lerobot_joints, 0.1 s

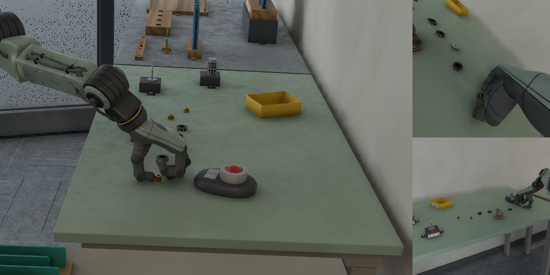R joints 60 43 48 32 -71 -62, 532 -547 748, 0 0 -100, 100 -5 0, 12, tips 22 34 128, 23 78 130, 8 52 89, -13 48 80. Torso joints 564. Camera 83 -1817 1416, 37 85 -38, 93 -37 6
{"j1.pos": 59.6, "j2.pos": 43.4, "j3.pos": 47.5, "j4.pos": 31.9, "j5.pos": -71.3, "j6.pos": -61.7, "grip.pos": 10, "thumb_x.pos": 22.0, "thumb_y.pos": 34.4, "thumb_z.pos": 128.4, "index_x.pos": 23.4, "index_y.pos": 78.1, "index_z.pos": 130.0, "middle_x.pos": 8.2, "middle_y.pos": 52.5, "middle_z.pos": 89.2, "ring_x.pos": -13.2, "ring_y.pos": 48.5, "ring_z.pos": 80.1, "t1.pos": 563.7}

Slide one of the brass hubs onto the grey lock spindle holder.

{"j1.pos": 59.6, "j2.pos": 43.4, "j3.pos": 47.5, "j4.pos": 31.9, "j5.pos": -71.3, "j6.pos": -61.8, "grip.pos": 9, "thumb_x.pos": 22.0, "thumb_y.pos": 36.4, "thumb_z.pos": 128.5, "index_x.pos": 22.9, "index_y.pos": 76.4, "index_z.pos": 130.6, "middle_x.pos": 8.2, "middle_y.pos": 52.5, "middle_z.pos": 89.2, "ring_x.pos": -12.9, "ring_y.pos": 48.4, "ring_z.pos": 79.7, "t1.pos": 563.6}
